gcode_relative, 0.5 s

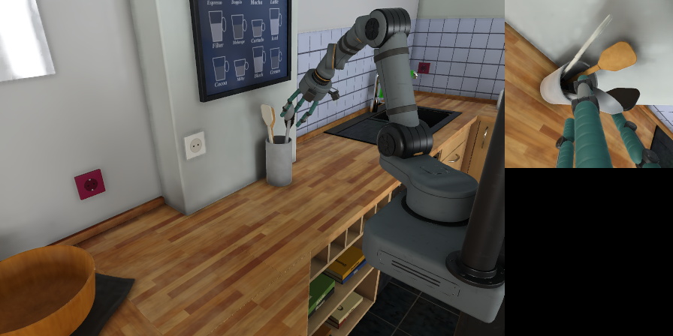R 677 -239 307, 63 -5 -78, 78 -4 63, 65. Base. Camera -132 765 686, 65 -63 -42, -71 -71 -4

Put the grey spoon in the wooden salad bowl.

G91 G1 X-13.5 Y3.1 Z94.2 A0.6 B-2.5 C-0.8 S55.5
